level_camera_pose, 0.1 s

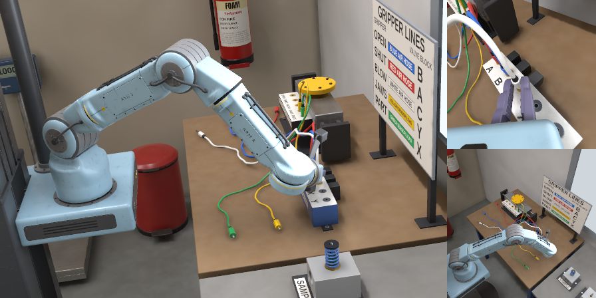R 145 781 1448, 40 47 79, 89 1 -46, 13. Camera 870, -5 43 90, 99 11 0
R536695612540547579589501454013

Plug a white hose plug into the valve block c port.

R536700612540547579589502454001
